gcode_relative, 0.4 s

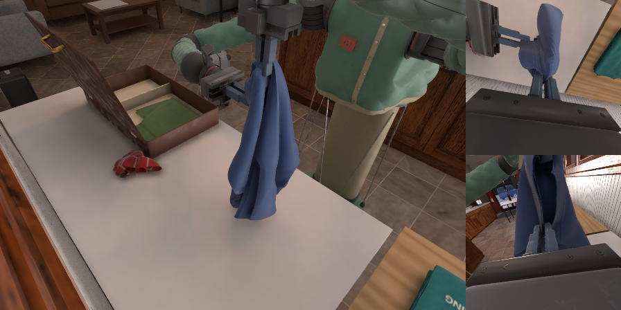R 700 -7 380, 0 100 -4, 100 0 0, 9. L 728 52 489, 1 0 -100, -3 100 0, 6. Base. Camera 1146 394 736, -52 -53 -67, -72 69 1

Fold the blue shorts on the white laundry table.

T1 G91 G1 X0.0 Y0.0 Z0.0 A0.0 B0.0 C0.0 S7.9
T2 G91 G1 X0.0 Y0.0 Z0.0 A0.0 B0.0 C0.0 S6.3
